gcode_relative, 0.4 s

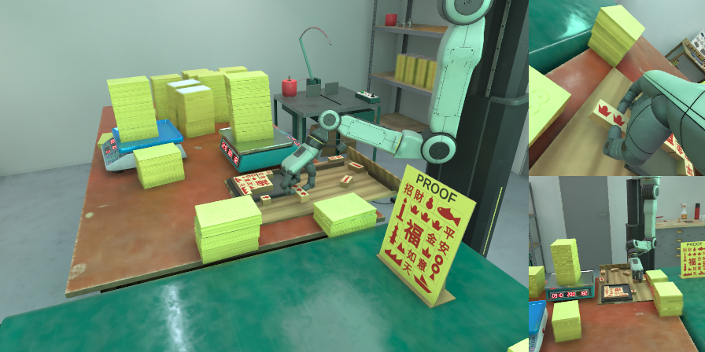R 434 -251 833, 0 0 -100, 98 -18 0, 12, tips 23 34 128, 24 78 130, 8 54 76, -13 52 67. Base. Camera 1111 614 1439, -48 -76 -44, -83 55 -4

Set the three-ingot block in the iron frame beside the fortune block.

G91 G1 X-0.2 Y0.0 Z4.2 A0.0 B0.0 C0.0 S0.0
